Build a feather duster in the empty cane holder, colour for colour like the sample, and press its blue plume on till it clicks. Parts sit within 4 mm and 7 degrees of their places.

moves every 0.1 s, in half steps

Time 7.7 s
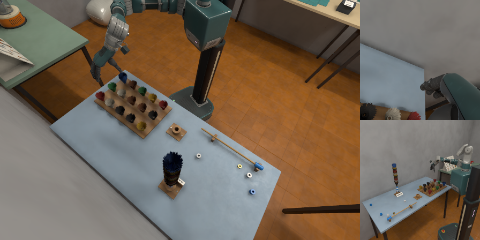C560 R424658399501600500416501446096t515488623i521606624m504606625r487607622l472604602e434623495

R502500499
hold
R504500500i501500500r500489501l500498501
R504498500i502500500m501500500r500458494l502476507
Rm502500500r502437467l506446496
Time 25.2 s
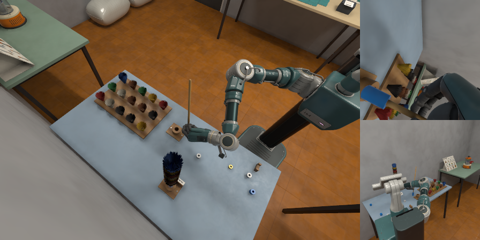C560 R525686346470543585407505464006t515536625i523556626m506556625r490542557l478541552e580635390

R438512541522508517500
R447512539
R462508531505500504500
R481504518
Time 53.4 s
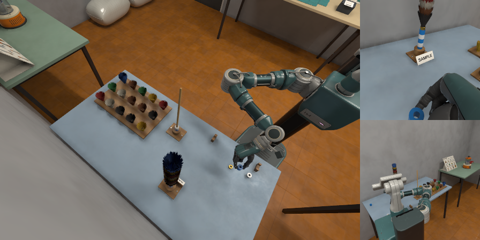C560 R584696303498589454400500505011t515527625i515561626m507544568r491541560l479540554e578655399

R444432573501510498500
R444432576501510498500
R446432578500508500500
R446432578502508501500
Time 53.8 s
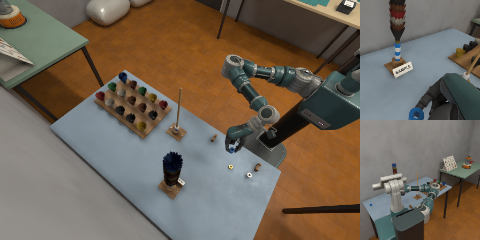C560 R572682319495589454401501512011t515527625i515561626m507544568r491541560l479540554e580649417

R446430575502508501500
R444430573500510500500
R444432573500510500500
R446432575502508501500
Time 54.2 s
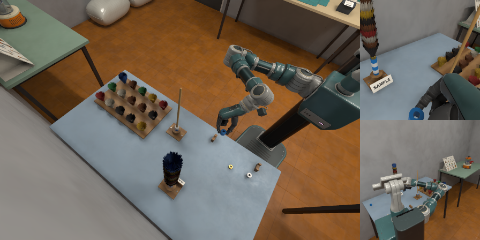C560 R562669333493589455402501517011t515527625i515561626m507544568r491541560l479540554e585646432

R444430573502508501500
R443428572500510500500
R440428569500510500500
R439428567500510500500
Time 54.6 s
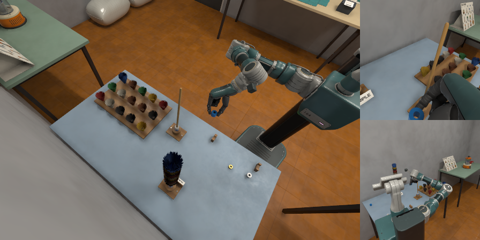C560 R547653350490589456403501524011t515527625i515561626m507544568r491541560l479540554e589644440

R436428561502510501500
R435426557500508503500e505482504
R428426549499508502500
R425422541499510502500
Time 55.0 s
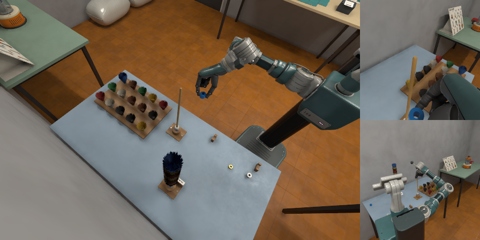C560 R533638363487589456405501530011t515527625i515561626m507544568r491541560l479540554e589641440

R422426522502510501500
R424432508502508501500t500507498i501493498
R439446497502508501500t500508498i501492498m500500499r499501499
R457464492t500509498i501491498m500500498l500500499
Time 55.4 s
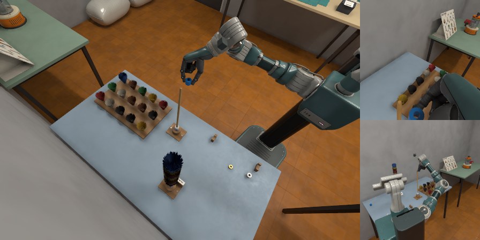C560 R517624366485589458406501535010t515528624i515561626m507544567r490541560l479540554e585634429

R479480490t501510498m500500498r500501498l500501498
Rt501509498m500500498r500501498
R503498500499502502500t501506499i501494498
Rt500505499m500500501r500500501l500499501
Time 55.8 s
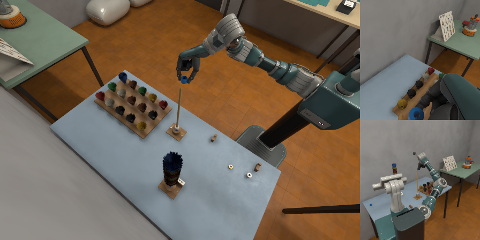C560 R513622365484589458407500536010t515528624i515561626m507544565r490542558l478541552e585632426

Rr500499502
R504498495m499500502l500499502
R499500483
R494502471
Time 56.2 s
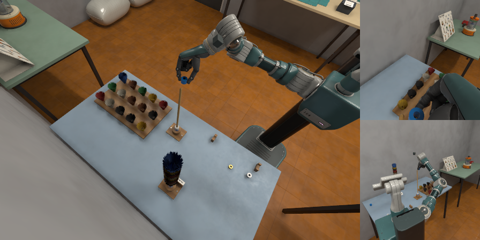C560 R513622364483589457407500537011t515527625i515561626m506544567r490542560l478540554e584632425

R492502467
R494500473
R499502486
R500506497
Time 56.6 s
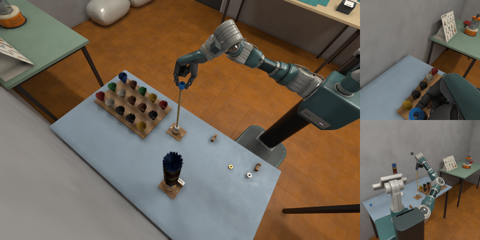C560 R511623358484589458407500537011t515527625i515561626m506544567r490542560l478540554e583631421

R500508503
R500508503
R503508500
R504506498
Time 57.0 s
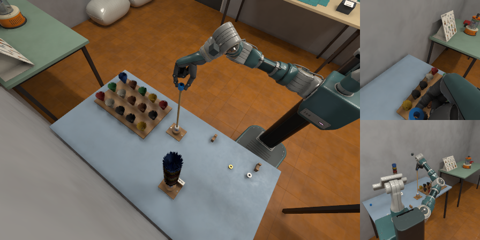C560 R511624358483589458407500537011t515527625i515561626m506544567r490542560l478540554e583632422

R504504498
hold
hold
hold
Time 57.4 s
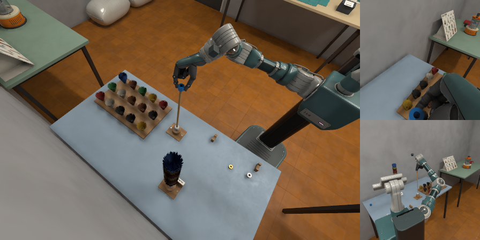C560 R511625358483589458407500537011t515527625i515561626m506544567r490542560l478540554e583632422

R503522500
R503550500
R502580501
R503598500
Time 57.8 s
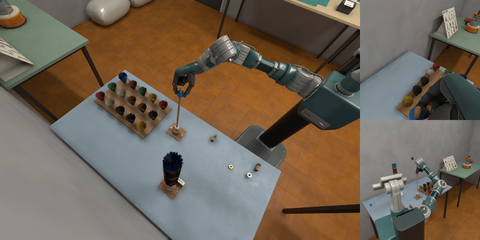C560 R511635358483589458407500537011t515527625i515561626m506544567r490542560l478540554e584637426

R503608500
R503608500
R503608500
R503610500
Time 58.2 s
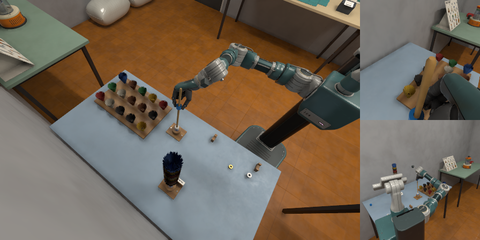C560 R511661358483589458407500537011t515527625i515561626m506544567r490542560l478540554e586646434

R503610500t502506499i501495499m500500501r500500501
R503608500e511522520
R503610500e508516518
R503608500
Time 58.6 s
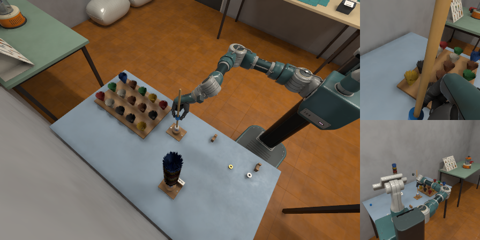C560 R511682358483589458407500537010t516528625i516562626m506544568r490541560l478540554e588650439

R503604500
R503596500
R503574500
R501550498t499504499i500495499
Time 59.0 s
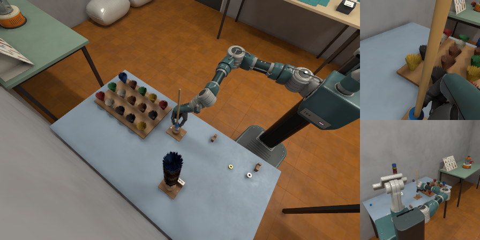C560 R511703358483589458407500537010t516528625i516562626m506544568r490541560l478540554e588654439

R501524498t500501500i500498500
Rt500499500i500501500
Rt501499500
Rt501498500i500502500
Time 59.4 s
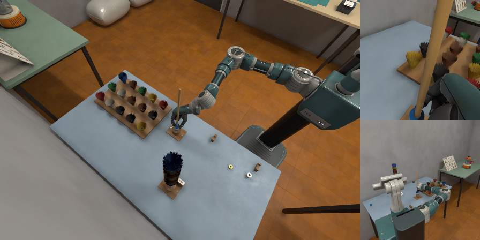C560 R511705358483589458407500537013t515526625i516563626m506544568r490541560l478540554e588655439

R503498500t501498500i500503500
Rt501495500i500507500m500500501r500500501l500500501
Rt500494499i500509499m500500502r500500502l501499502
Rt499497499i499506499m500500502l501499503
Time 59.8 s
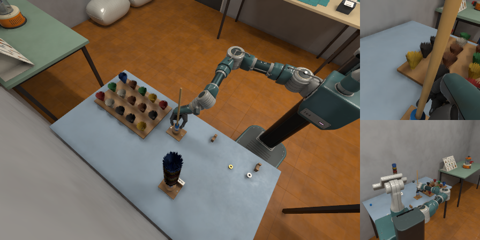C560 R511705358483589458407500537022t516521624i516571626m506544569r490541562l479539556e588655439

Rt499500500m500500502r500500502
Rm500500502r500500502l500500502
Rm500500502r500500502l500500502
Rm500500502
Rm500500502r500499501
Rm500500502r500499501
R505496504t500497500i500502500
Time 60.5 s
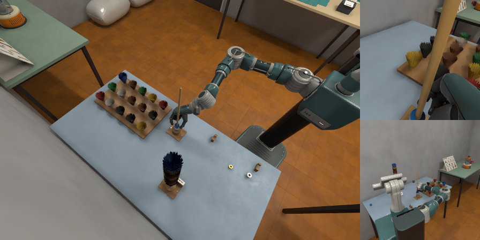C560 R511705358483589458407500537022t515521625i515573625m506544573r490541565l479539559e588655439

R510490519500498500500m500500501
R522484535500496500500i500502500r500500501
R548478539499484502500
R576478529500470500500
